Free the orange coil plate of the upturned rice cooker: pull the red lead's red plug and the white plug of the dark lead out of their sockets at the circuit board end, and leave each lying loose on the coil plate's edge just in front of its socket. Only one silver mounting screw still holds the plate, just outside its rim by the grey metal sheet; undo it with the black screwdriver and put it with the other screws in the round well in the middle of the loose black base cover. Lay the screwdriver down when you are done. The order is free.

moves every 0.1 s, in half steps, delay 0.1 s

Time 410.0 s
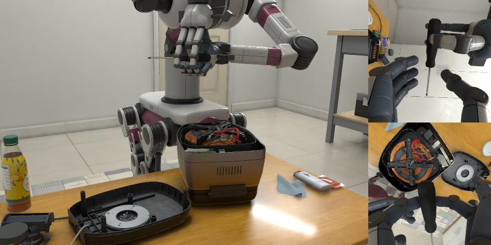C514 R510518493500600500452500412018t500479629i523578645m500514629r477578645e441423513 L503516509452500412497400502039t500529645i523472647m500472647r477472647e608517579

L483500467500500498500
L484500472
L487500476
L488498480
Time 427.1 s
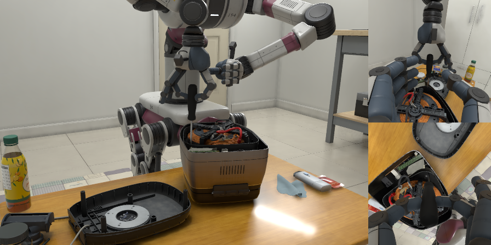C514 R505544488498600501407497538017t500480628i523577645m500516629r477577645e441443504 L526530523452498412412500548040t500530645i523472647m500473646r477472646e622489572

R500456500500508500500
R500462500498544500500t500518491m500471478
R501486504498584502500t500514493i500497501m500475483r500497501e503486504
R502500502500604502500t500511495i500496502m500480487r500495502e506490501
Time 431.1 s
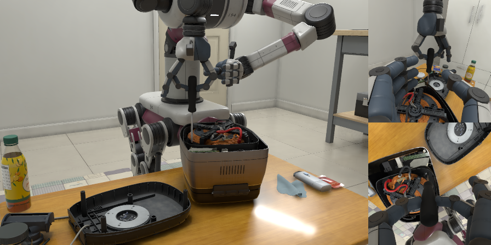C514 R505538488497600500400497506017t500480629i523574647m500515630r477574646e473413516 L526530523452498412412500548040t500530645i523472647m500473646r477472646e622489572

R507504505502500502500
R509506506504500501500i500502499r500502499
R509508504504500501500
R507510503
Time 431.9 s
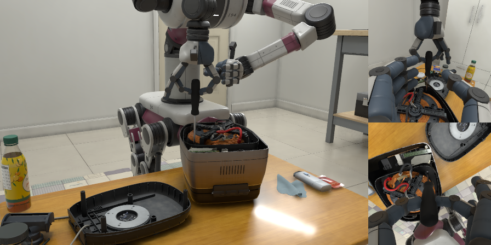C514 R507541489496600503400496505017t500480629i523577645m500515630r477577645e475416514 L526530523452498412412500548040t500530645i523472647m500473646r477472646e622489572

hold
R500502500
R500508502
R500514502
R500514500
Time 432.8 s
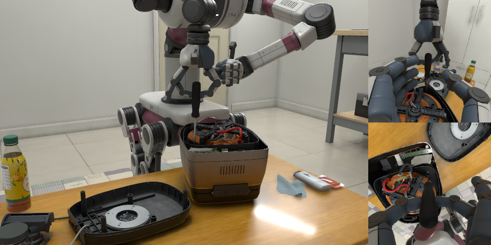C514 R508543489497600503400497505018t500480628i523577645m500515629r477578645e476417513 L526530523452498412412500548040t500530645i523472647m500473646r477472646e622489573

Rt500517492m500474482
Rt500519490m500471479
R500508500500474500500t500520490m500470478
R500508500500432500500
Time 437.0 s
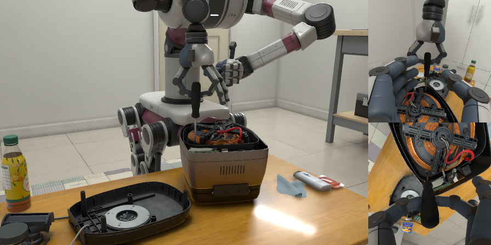C514 R509543489502600495595497469017t500480628i523578644m500516629r477577645e455427507 L526530523452498412412500548040t500530645i523472647m500473646r477472646e622489572

R500510500500492500500
R500510500500456502500
R500508502500418502500
R498508500500398500500
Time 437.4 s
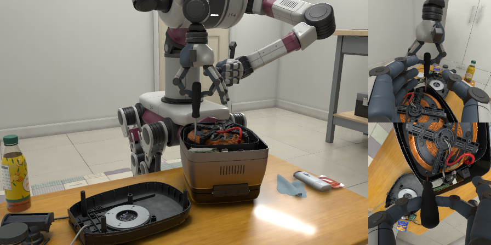C514 R509543489502600496599498490017t500480628i523578644m500516629r477577645e453428507 L526530523452498412412500548040t500530645i523472647m500473646r477472646e622489572

R498510500502394500500
R496510501502394500500
R496510503500394500500
R496510501500394500500
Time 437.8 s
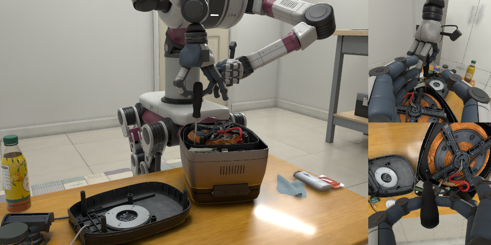C514 R509543490504600499580497561017t500480628i523578644m500516629r477577645e448432506 L526530523452498412412500548040t500530645i523472647m500473646r477472646e622489573

R496510501500392500500
R496510499500392500500
R496510499500394500500
R496510499502394500500
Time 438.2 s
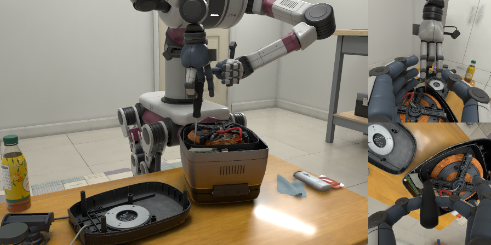C514 R509542490504600502515498599017t500480628i523578644m500515629r477577645e446436505 L526530523452498412412500548040t500530645i523472647m500473646r477472646e622489572

R498510498502394500500
R498510498500392500500
R498510500500392500500
R498510498500394500500
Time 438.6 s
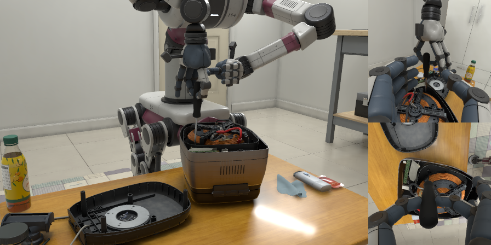C514 R508542489502600504451497587017t500480629i523578644m500515629r477577645e445438505 L526530523452498412412500548040t500530645i523472647m500473646r477472646e622489572

R498510498500402500500
R498510498500436500500
R498510500500474500500
R498510500
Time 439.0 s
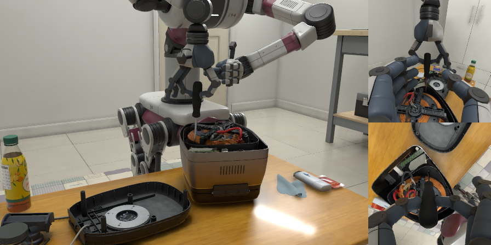C514 R508542489499600505408497539017t500480629i523578644m500515629r477577645e445440504 L526530523452498412412500548040t500530645i523472647m500473646r477472646e622489572

hold
R498510500500498500500
R500498500500500500500
R498492500e490502502
R498490500500522500500e482512501
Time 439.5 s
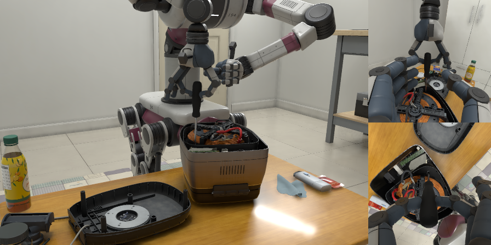C514 R508542489499600504408497539017t500480629i523578644m500516630r477577645e445440504 L526530523452498412412500548040t500530645i523472647m500473646r477472646e622490572

R498494502500562500500t500516491i500498501m500473481r500499500e482512501
R500498502500594500500t500513493i500496502m500477485r500497501
R502500502500606500500i500498501r500499500
R502500502500608500500t500515491m500474482
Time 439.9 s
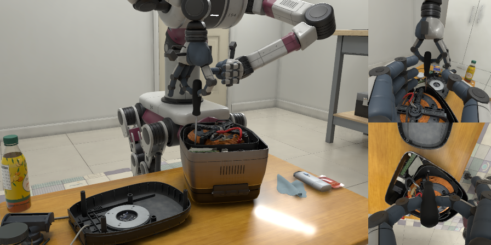C514 R508541489501600504445497584017t500480629i523576646m500516630r477575646e443440505 L526530523452498412412500548040t500530645i523472647m500473646r477472646e622489572

R501500504500608500500t500517490i500501500m500472479r500502499e501488504
R500500502500608500500t500519488m500470476
R502502500502608500500i500501500
R504500501500608500500
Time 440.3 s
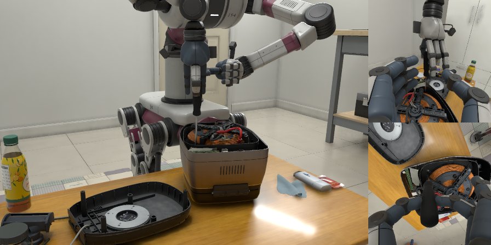C514 R509541489504600502521497598017t500481629i523577646m500516630r477577645e444436506 L526530523452498412412500548040t500530645i523472647m500473646r477472646e622489572

R502500502500608500500
R500500500500608500500e519478504
R500500498500608500500
R502500498500608500500e523480504
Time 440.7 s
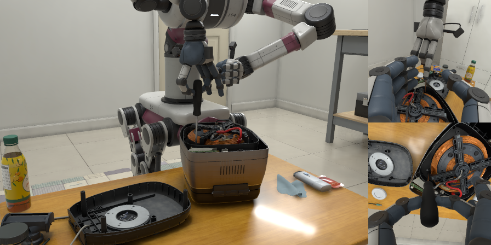C514 R509541489504600498584497553017t500481629i523577646m500516630r477577645e448431507 L526530523452498412412500548040t500530645i523472647m500473646r477472646e622489572

R504500499500608500500
R502500500500608500500
R502500500500606500500e532476506
R500500498500606500500
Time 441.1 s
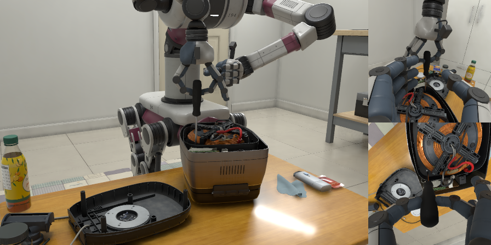C514 R509541489502600496599498487017t500481629i523577646m500516630r477577645e453427508 L526530523452498412412500548040t500530645i523472647m500473646r477472646e622489572

R500500498500608500500
R500500498500608500500
R500500498500608500500e541478510
R500500498500608500500
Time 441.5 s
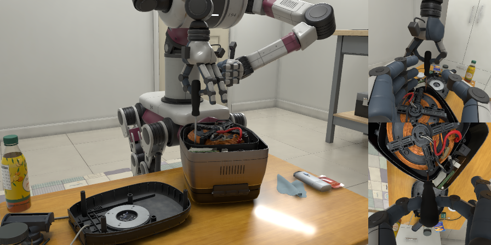C514 R509541489498600496561498421017t500481629i523577646m500516630r477577645e462422510 L526530523452498412412500548040t500530645i523472647m500473646r477472646e622489573

R500500498500608500500e541484510
R498498498500608500500
R498500500500606500500e537486511
R498500500498606500500
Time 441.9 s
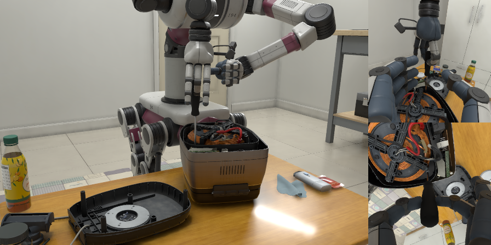C514 R509541488496600499477498403017t500481629i523577646m500516630r477577645e472417513 L526530523452498412412500548040t500530645i523472647m500473646r477472646e622489572

R498500500498608500500
R498500500500608500500e531492510
R498500500500606500500
R498500500500606500500
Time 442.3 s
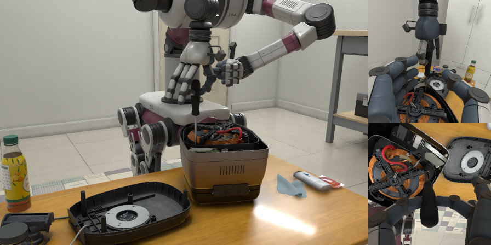C514 R508541489496600502414497449017t500481629i523577646m500516630r477577645e480415516 L526530523452499412412500548040t500530645i523472647m500473646r477472646e622489572

R498498502500606500500
R498500502500584500500
R498500500500542502500
hold
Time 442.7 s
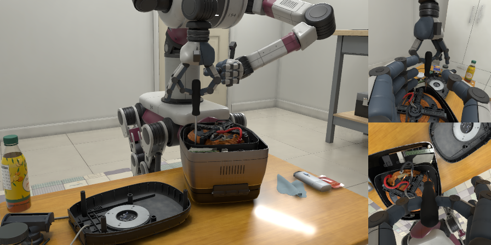C514 R508541489497600504400497504017t500481629i523577646m500516630r477577645e485414518 L526530523452498412412500548040t500530645i523472647m500473646r477472646e622489572

Rt500518489m500471479
R500500500t500515492i500497501m500475484r500498501
Rt500511494i500496501m500480488r500495502
R498504500t500508496i500497501m500484491r500497502
R496506503i500501500r500499500
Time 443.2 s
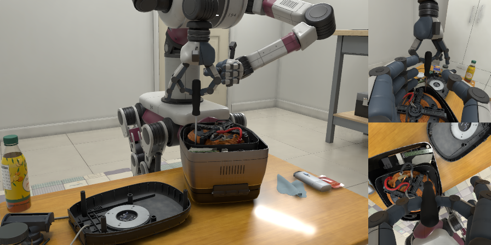C514 R508541489496600504400496504017t500480629i523574646m500515630r477574646e486414518 L526530523452498412412500548040t500530645i523472647m500473646r477472646e622489572

R496510503r500502499
R500512500
R500514500i500501499r500503499
R500516500t500511495i500501499m500481489
